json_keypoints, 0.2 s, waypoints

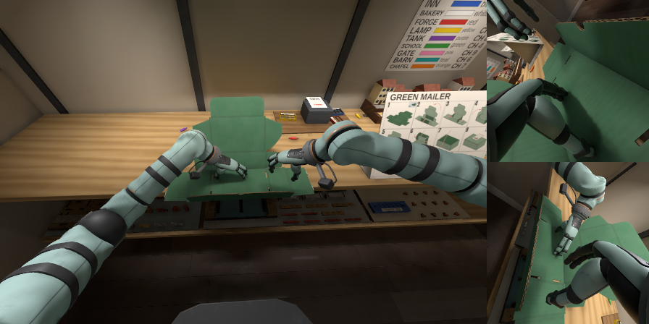R 470 -142 963, 14 -1 -99, 52 85 6, 54, tips 13 6 105, 18 72 106, 3 74 105. L 545 17 862, 15 -2 -99, 0 100 -2, 81, tips 13 11 102, 18 -89 104, 3 -89 105. Base. Head -3 39. Camera 145 -5 1363, 69 -4 -73, -5 -100 1
{"right": {"points": [453.8, -140.6, 1081.9, 450.9, -173.7, 960.7, 489.9, -110.6, 965.4], "thumb": [12.8, 5.6, 105.2], "index": [17.6, 71.6, 105.6], "middle": [3.4, 73.5, 105.1]}, "left": {"points": [527.2, 19.5, 981.1, 545.0, 67.0, 861.4, 544.5, -33.6, 863.6], "thumb": [12.8, 10.5, 102.1], "index": [18.0, -89.0, 103.9], "middle": [3.4, -88.8, 105.2]}, "base": [0.0, 0.0, 0.000], "head": [-0.052, 0.679]}

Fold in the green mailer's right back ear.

{"right": {"points": [471.2, -164.7, 1082.8, 456.1, -193.9, 961.1, 506.1, -134.5, 965.5], "thumb": [12.5, 4.5, 104.8], "index": [17.6, 74.5, 105.5], "middle": [3.4, 74.5, 105.5]}, "left": {"points": [528.5, 19.5, 971.7, 545.3, 63.8, 852.3, 545.0, -27.8, 853.4], "thumb": [14.8, 3.9, 103.9], "index": [17.8, -89.7, 104.0], "middle": [4.4, -82.9, 107.2]}, "base": [0.1, 0.0, 0.000]}
